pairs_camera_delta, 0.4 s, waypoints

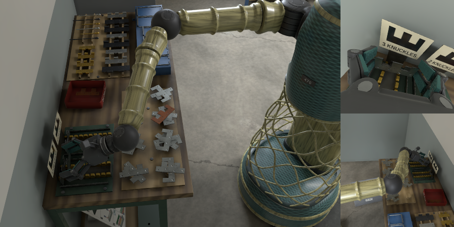R -348 164 1161, -89 37 25, -14 -77 63, 99. Camera 1038, -1 -67 -74

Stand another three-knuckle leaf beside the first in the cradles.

position x=-5 y=+7 z=+2 rotation rx=-3.0 ry=+1.5 rz=+2.5 grip=-9
